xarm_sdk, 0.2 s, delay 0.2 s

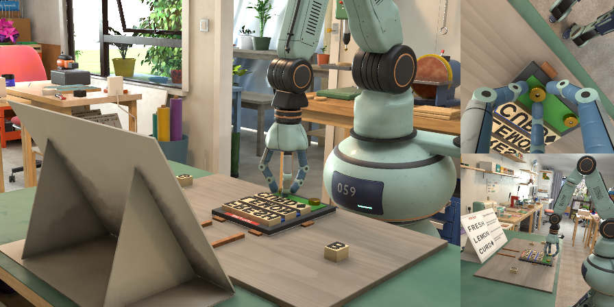R 302 -39 44, 1 -1 -100, -25 97 -1, 30, tips 0 -23 146, 20 12 146, -20 12 146. Base. Camera 1264 735 412, -69 -68 -23, -70 71 2
arm.set_servo_cartesian([302.1, -39.0, 44.3, -179.6, 0.4, -165.5])
arm.set_gripper_position(180)
arm.move_thumb(0.0, -23.3, 146.3)
arm.move_index(19.8, 11.9, 146.5)
arm.move_middle(-19.5, 11.8, 146.4)
base.move(0.0, 0.0, 0.0)

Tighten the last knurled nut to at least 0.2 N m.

arm.set_servo_cartesian([302.4, -38.8, 44.5, -179.7, 0.3, -115.0])
arm.set_gripper_position(126)
arm.move_thumb(0.0, -19.3, 146.3)
arm.move_index(15.8, 8.9, 146.5)
arm.move_middle(-15.5, 8.8, 146.4)
